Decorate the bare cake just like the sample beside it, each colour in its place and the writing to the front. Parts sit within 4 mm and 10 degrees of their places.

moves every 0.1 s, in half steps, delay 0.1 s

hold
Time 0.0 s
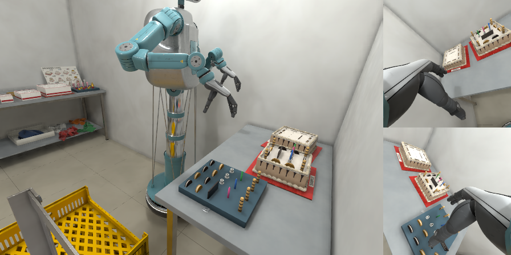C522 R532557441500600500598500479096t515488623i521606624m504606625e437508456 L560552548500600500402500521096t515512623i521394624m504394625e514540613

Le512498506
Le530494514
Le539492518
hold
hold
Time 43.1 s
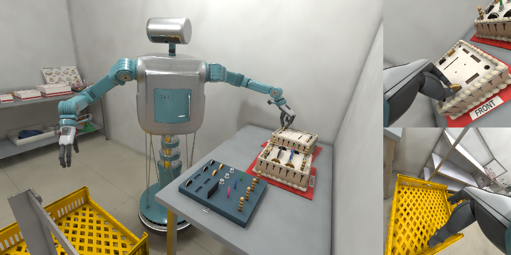C522 R373616432500600500520500402096t515488623i521606624m504606625e354568526 L655603531500600500425500566000t515463624i516445626m507456564e580542589

L500510500
L500512500
L500512500
L500512500
L500510500
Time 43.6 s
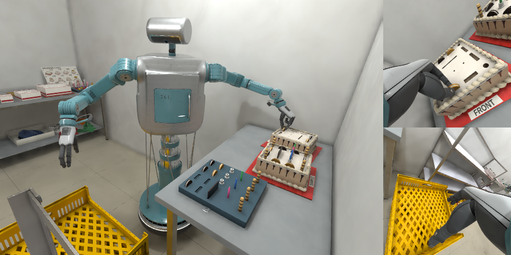C522 R373616432500600500520500402096t515488623i521606624m504606625e354568526 L655606531500600500425500566000t515463624i516445626m507456564e580543588

L500506500
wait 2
Li502511496m500499499
Lt501494498i501505498
Lt500501500i500499500m500501500
L502500500m500501501
L502498500t500502500i500499500
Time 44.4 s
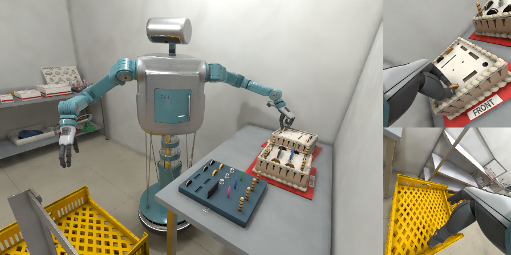C522 R373616432500600500520500402096t515488623i521606624m504606625e354568526 L655607531500600500425500566000t515464624i516443626m507456564e580543588

L502496498t500502500i500499500
L502488498t500504500i499497500
L500474498t500506500i499493500m500500502e498496502
L494460493500498500500t500504500m500503504e499490504
L485448477m500501507e499482506
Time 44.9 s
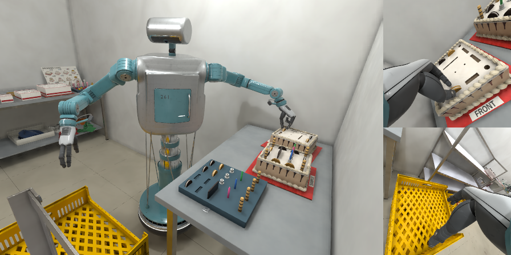C522 R373616432500600500520500402096t515488623i521606624m504606625e354568526 L655601530500600500425500566008t515470624i515438626m507457566e580542589

L472444457i500499500m500500505e501476504
L457448438m500500504e504480501
L443456420m500500502e511488493
L435466412500498500500m500500502e519488485
L431476409m500499502e526494478
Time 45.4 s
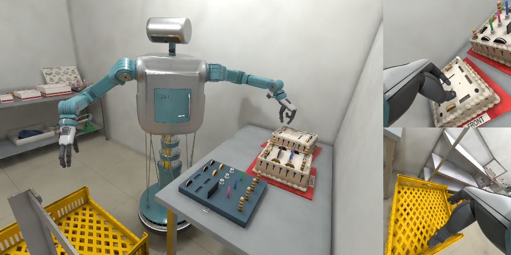C522 R373616432500600500520500402096t515488623i521606624m504606625e354568526 L641588510501600501424500565009t515471624i515436626m507457572e582537588

L429482409e531496473
L427486412m499499502e536502461
L425490412498498502500
L423492413
L423494413500498500500
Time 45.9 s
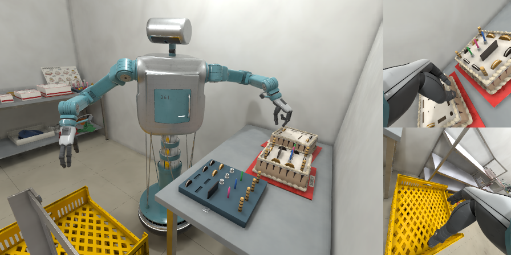C522 R373616432500600500520500402096t515488623i521606624m504606625e354569526 L621585486500600500423500564009t515471624i515436626m506456574e593536577

L422496417500498500500
L418498418
L416500418500498502500
L415500421500496502500
L413502423
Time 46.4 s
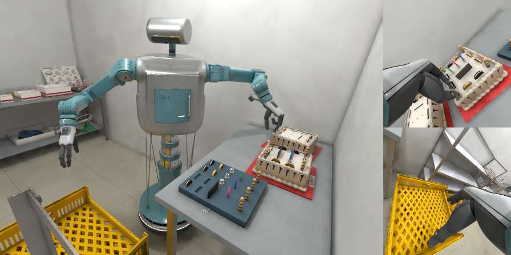C522 R373616432500600500520500402096t515488623i521606624m504606625e354568526 L599585465500600501422500562009t515471624i515436626m506456574e606531552

L412502425498498500500
L412504425e510470361
L410504426500498500500
L410504428
L405508431500498500500
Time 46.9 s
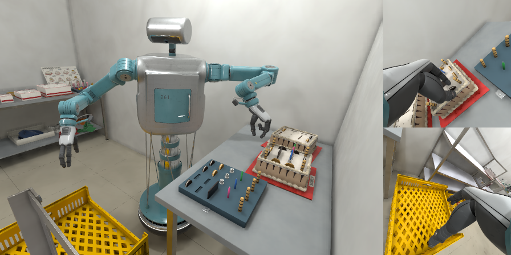C522 R373616432500600500520500402096t515488623i521606624m504606625e354568526 L577586447500600500421500561009t515471624i515436626m506456574e607524515

L405506433
L404508435500498502500e444492379
L404512437e434494388
L402514438498498500500e428502397
L401516440e419512405
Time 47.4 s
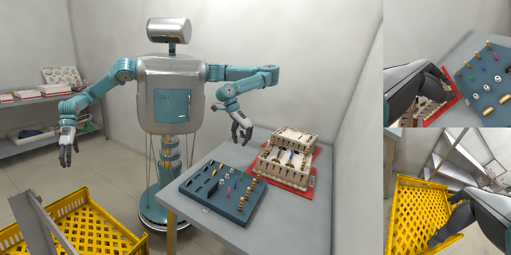C522 R373616432500600500520500402096t515488623i521606624m504606625e354568526 L552588430500600500419500559009t515471624i515436626m506456574e591522483

L399518443e415516414
L400522447500500500500e409516424
L400526448500498500500e405520433
L401530450e403526444
L403538452e404534454
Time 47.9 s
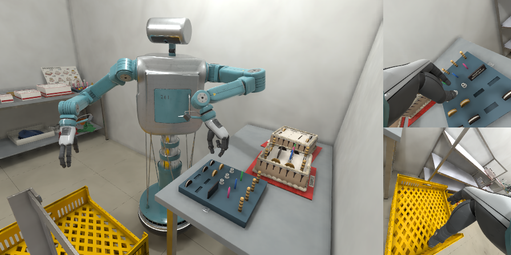C522 R373616432500600500520500402096t515488623i521606624m504606625e354568526 L525595416500600501418500558009t515471624i515436626m506456574e567528463

L406546455e400536463
L416558463498500500500
L432564470
L457568481
L477566489
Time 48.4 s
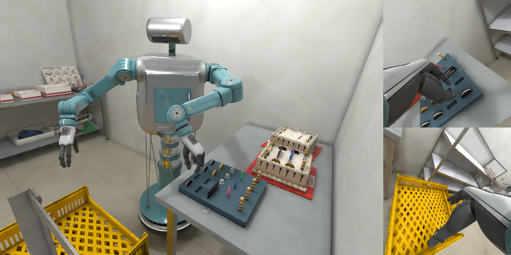C522 R373616432500600500520500402096t515488623i521606624m504606625e354568526 L505612406500600501418500557009t515471624i515436626m506456574e544539457

L491556496
L498544498
L500526500
L502512500
hold
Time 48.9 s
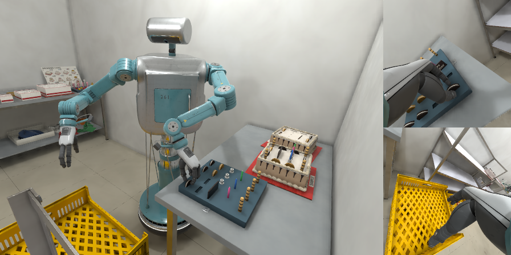C522 R373616432500600500520500402096t515488623i521606624m504606625e354568526 L504620406500600500418500558009t515471624i515436626m506456574e540545458

hold
hold
Lt500497500i500504500
L500498500t500495500i500507500
hold
Lt500495500i501507500
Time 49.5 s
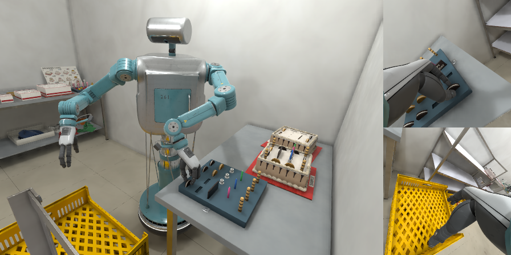C522 R373616432500600500520500402096t515488623i521606624m504606625e354568526 L504620406500600500418500558002t515466624i516442626m506456574e541545458

Lt500496500i501507499
Lt500496500i501507499
Lt500497499i501505498
Lt501492497i502508497m500500498
Lt501488495i502512495m500500497
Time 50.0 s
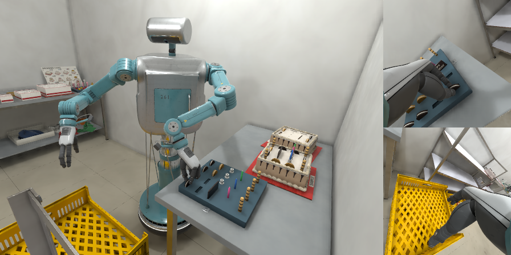C522 R373616432500600500520500402096t515488623i521606624m504606625e354568526 L504620406500600500418500558000t515465624i517445626m506456573e541545458

hold
L498496500t501488496i502513495m501500497e500492498
L500484500m501500497e503484495
L502468502m500500497e511476495
L518450506
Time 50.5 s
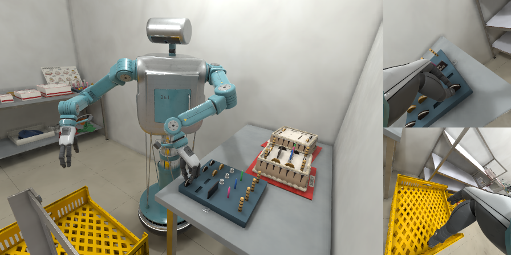C522 R373616432500600500520500402096t515488623i521606624m504606625e354569526 L505615406500600500418500558000t515464624i517446626m506456569e541542457

L534438513m500500497
L558436522
L577438532
L591446539500502500500t502488497m500500497e599454529
L595454542e599456539
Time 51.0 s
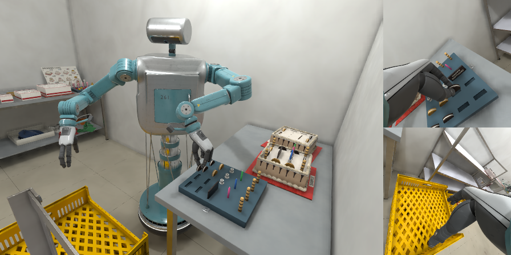C522 R373616432500600500520500402096t515488623i521606624m504606625e354568526 L521600413500600499419501558000t515464624i517446626m507456566e562532461

L598462546502502500500e595464549
L599466548m500499498e595472559
L598472552e593476567
L598474554502502500500e587480577
L597474556e580482585
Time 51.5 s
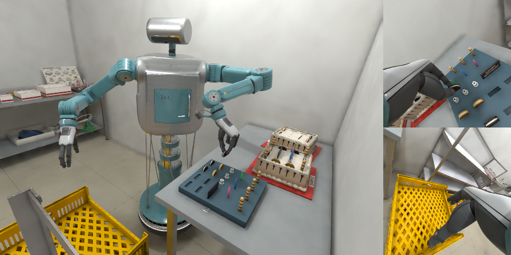C522 R373616432500600500520500402096t515488623i521606624m504606625e354568526 L547592426500600500420500560000t515464624i517446626m506455563e587524478

L597476556e576486594
L595480559502502500500e568492602
L594480561e565496615
L592480565500502500500e554504623
L591484568500502500500e544512632
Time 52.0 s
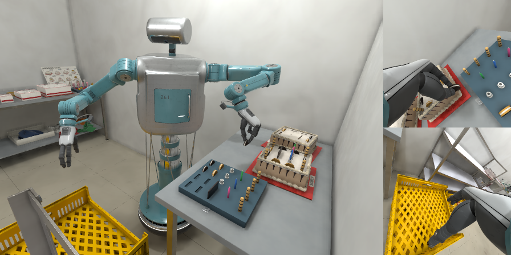C522 R373616432500600500520500402096t515488623i521606624m504606625e354569526 L572586442500600500421500561000t515464624i517446626m506455563e605522507

L591484568500502500500t503488496i501512496
L590484572
L588486575502502500500
L586488575
L584490575500502498500
